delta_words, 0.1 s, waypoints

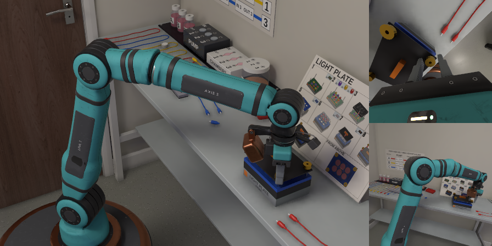R 250 998 1213, 0 100 0, -16 0 -99, 36. Base. Camera 1110, -1 56 83, 100 2 0

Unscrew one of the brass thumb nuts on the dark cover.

R left 1 ccw 6 close 36 B500499500
